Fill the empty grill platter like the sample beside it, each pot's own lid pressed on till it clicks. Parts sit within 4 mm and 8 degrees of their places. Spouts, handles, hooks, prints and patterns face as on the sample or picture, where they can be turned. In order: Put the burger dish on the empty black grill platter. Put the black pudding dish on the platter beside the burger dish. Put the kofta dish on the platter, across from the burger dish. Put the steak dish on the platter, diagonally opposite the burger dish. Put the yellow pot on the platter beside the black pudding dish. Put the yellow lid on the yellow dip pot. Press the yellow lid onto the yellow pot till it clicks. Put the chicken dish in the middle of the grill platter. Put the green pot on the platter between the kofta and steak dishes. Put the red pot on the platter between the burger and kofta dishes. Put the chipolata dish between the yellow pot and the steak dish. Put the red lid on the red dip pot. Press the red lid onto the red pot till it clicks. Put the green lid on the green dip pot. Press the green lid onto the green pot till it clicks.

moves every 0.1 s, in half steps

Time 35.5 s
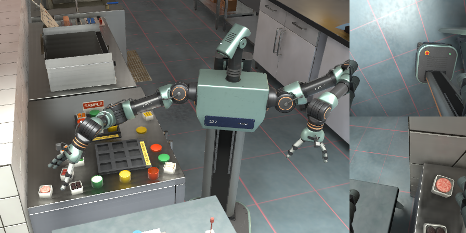C533 R384768543444576468450500587126t500425646i512574647m488574647e430753634 L639760567500600500401500512126t500575645i512426647m488426647e693687624

R471496523502510492500t500512500i500488500m500488500
R445496541504520487500t500511500i500489500m500489500
R426504554507526483500t500509499i500490499m500490499
R427532552507530481500t500507500i500489500m500489500
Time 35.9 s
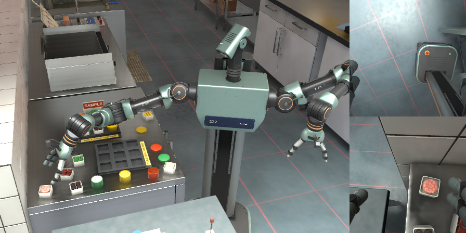C533 R373768550448582477462501592105t500438646i512560647m488560647e430751632 L639760567500600500401500512126t500575645i512426647m488426647e693687624

R437562545507530481500t500506500i500489500m500489500
R458580532505530481500t500506500i500488500m500488500
R474580520505526483500t500507500i500489500m500489500
R487562511505520489500t500507500i500489500m500489500
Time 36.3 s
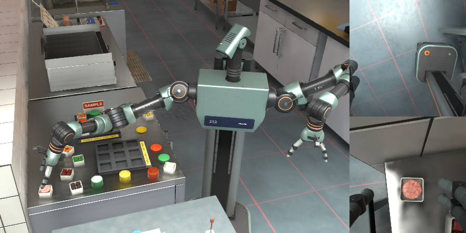C533 R363784557457590491482501598083t500446646i512546647m488546647e433754624 L639760567500600500401500512126t500575645i512426647m488426647e693687624

R495538505504512493500t500508500i500495500m500495500
R499516504t500509500i500495500m500495500
R501502502500502500500t500509500
Rt500499500i500499500m500499500
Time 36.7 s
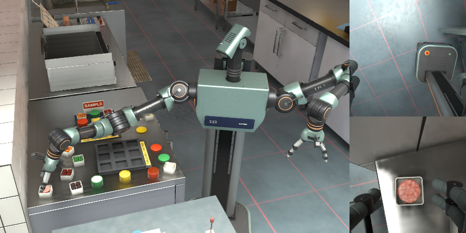C533 R362789558460592495488500599066t500456646i512539647m488539647e434755620 L639760567500600500401500512126t500575645i512426647m488426647e693687624

Rt500504499i500493499m500493499
Rt500503500i500499500m500499500
Rt500505500
R501500502t500503500i500499500m500499500
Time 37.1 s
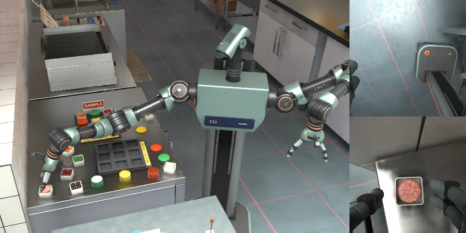C533 R362789558460591495488500599060t500460646i512537647m488537647e435755620 L639760567500600500401500512126t500575645i512426647m488426647e693687624

R501506502i500501500m500501500
R501516504
R501528502
R501536502
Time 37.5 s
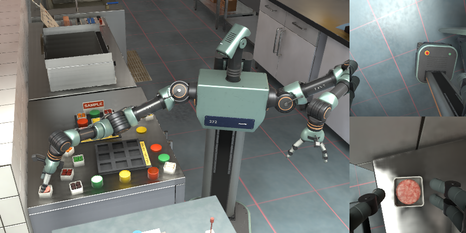C533 R362793558460591495488500599059t500461645i512537647m488537647e435757621 L639760567500600500401500512126t500575645i512426647m488426647e693687624

R501536502
R503532503t500504500i500496500m500496500
R504522501t500512500i500489500m500489500
R502514501t500503500i500497500m500497500
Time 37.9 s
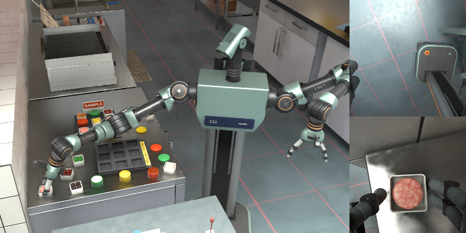C533 R362800558460591495488500599056t500463646i512536647m488536647e436759621 L639760567500600500401500512126t500575645i512426647m488426647e693687624

Rt500502500i500498500m500498500
Rt500503500i500498500m500498500
Rt500506499i500495499m500495499
R501498502
hold
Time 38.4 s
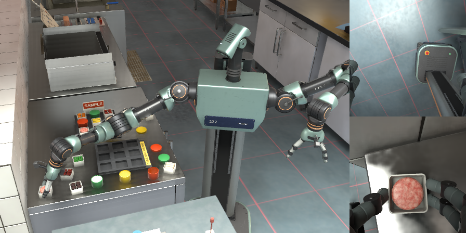C533 R362801558460591495488500599047t500468646i512532647m488531646e436759621 L639760567500600500401500512126t500575645i512426647m488426647e693687624

R501496502
R501492502
R501486502
R501482502
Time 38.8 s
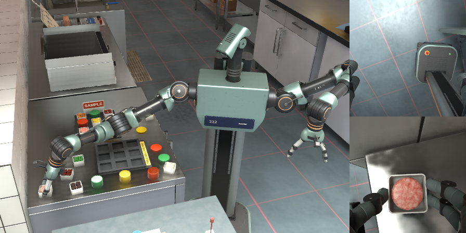C533 R362800558460591495488500599047t500468646i512531646m488531646e436759621 L639760567500600500401500512126t500575645i512426647m488426647e693687624

R502482501
R502484501
hold
hold
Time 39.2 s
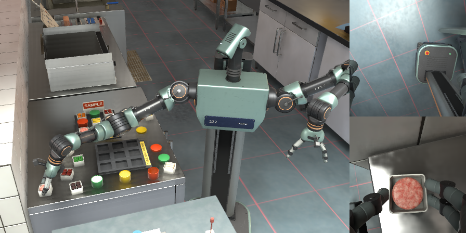C533 R362797558460591495488500599046t500468645i512530646m488531646e435758621 L639760567500600500401500512126t500575645i512426647m488426647e693687624

hold
R501494502 L501496502
R501488502e500492500 L501490502e498490499
R501478502e500480500 L503480503e501482498
R501468502e500470500 L503472503e503472497
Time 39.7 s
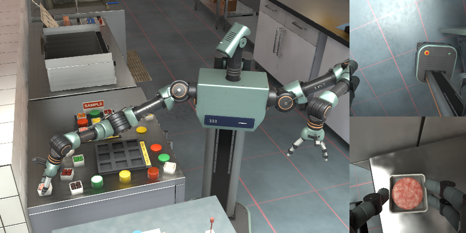C533 R362795558460591495488500599046t500468645i512530646m488531646e435756621 L639757567500600500401500512126t500575645i512426647m488426647e693685624

R503460503e500462500 L503464503e499460498
R503452503e501458498 L501454502e496450501
R501444502e501454498 L501446502e490440506
R499444502e499454498 L501446502e492442506
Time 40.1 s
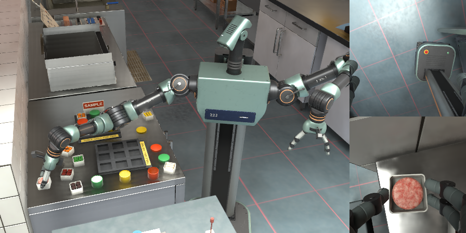C533 R362786558460591495488500599046t500468645i512530646m488531646e435747621 L639748568500600500401500512126t500575645i512426647m488426647e692675625

R501452502e501458498 L503454503e496452501
R502454501e501458498 L504456501e498456499
R502458501e501460498 L504460501e501460496
R502458501e501458498 L501460502e501458498
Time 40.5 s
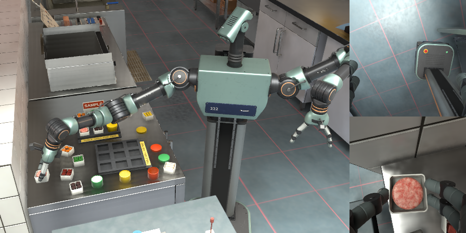C533 R362777558460591495488500599046t500468645i512530646m488531646e435738621 L639739567500600500401500512126t500575645i512426647m488426647e692665625

R503454503e500458500 L501458502e498454499
R503454503e500458500 L501458502e498456499
R501454502e501458498 L503456503e498454499
R501456502e501458498 L503458503e498458499
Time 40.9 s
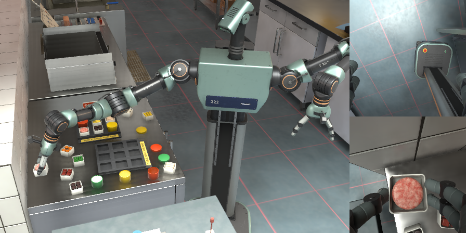C533 R362768558460591495488500599046t500468645i512530646m488531646e435729621 L639730567500600500401500512126t500575645i512426647m488426647e692656625

R501458502e501460498 L503460503e501458498
R501456502e501458498 L501458502e498456499
R501456502e501458498 L501458502e499456498
R501454502e501458498 L503456503e501456498
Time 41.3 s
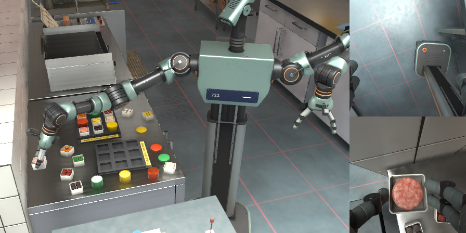C533 R362759558460591495488500599046t500468645i512530646m488531646e435721621 L639721567500600500401500512126t500575645i512426647m488426647e691647625

R503456503e501458498 L503456503e501458498
R504454501e501458498 L503456503e501456498
R501452502e501458498 L503456503e498454499
R501456502e501460498 L503460503e498456499
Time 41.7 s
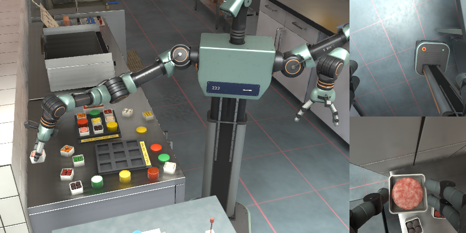C533 R362750558460591495488500599046t500468645i512530646m488531646e435712621 L639712568500600500401500512126t500575645i512426647m488426647e692639625

R501458502e501460498 L502460501e498456499
R501456502e501460498 L501458502e499456498
R501456502e501460498 L503458503e501458498
R503458503e501460498 L503462503e501462496
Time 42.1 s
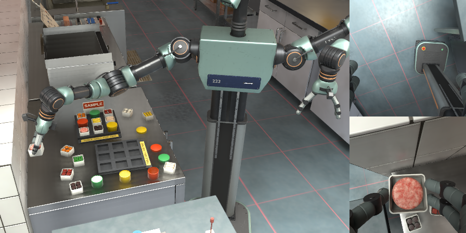C533 R362741558460591495488500599046t500468645i512530646m488531646e435703621 L639704567500600500401500512126t500575645i512426647m488426647e692630625

R504464501e502462501 L503466503e506468493
R504474501e502468499 L503476503e507476491
R503486503e502482499 L503486503e504486495
hold
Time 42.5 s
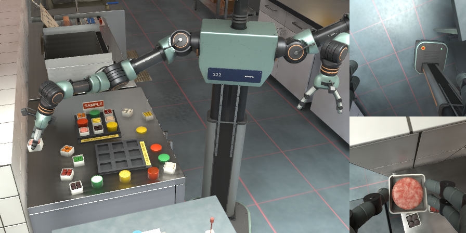C533 R362736558460591495488500599046t500468645i512530646m488531646e435697621 L639698567500600500401500511126t500575645i512426647m488426647e693625624

R501496502
hold
hold
hold
B500500496
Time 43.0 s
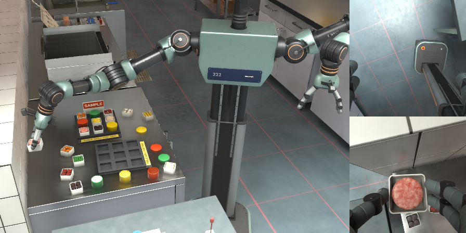C533 R362736558460591495488500599046t500468645i512530646m488531646e435697621 L639698567500600500401500512126t500575645i512426647m488426647e693626624

B500500484
B500500467
B500500450
L499498504 B500500439
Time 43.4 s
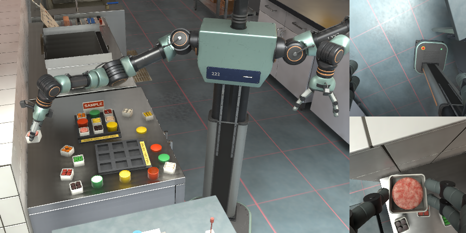C533 R355736576459591499497500600046t500468645i512530646m488531646e433697633 L631698561500600500402500520126t500575645i512426647m488426647e690626613

Rt500505499i500499500 B500500436
B500500437
B500500445
B500500459
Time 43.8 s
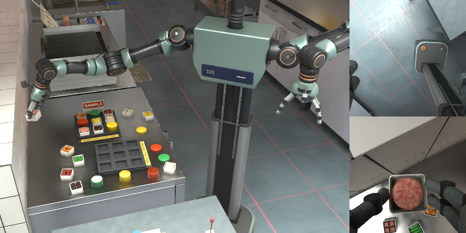C533 R343736615460592506514500599046t500468645i512531646m488532646e431697657 L613698552500600500407500537126t500575645i512426647m488426647e680625592

B500500479
hold
hold
hold
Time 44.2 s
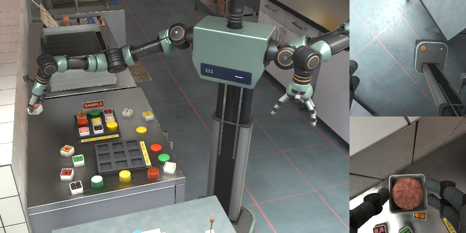C533 R342736623460591507518500598046t500468645i512531646m488532646e431697662 L609698550500600500409500541126t500575645i512426647m488426647e678625588

hold
hold
R504498501
R516502496500498500500
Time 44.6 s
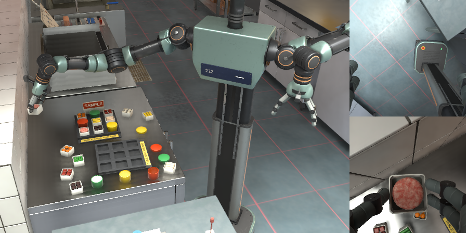C533 R342736623460591508518500598046t500468645i512531646m488532646e431697662 L609698550500600500409500541126t500575645i512426647m488426647e678625588

R532508490
R555516480500494500500
R579522470500492500500
R594530468500490500500
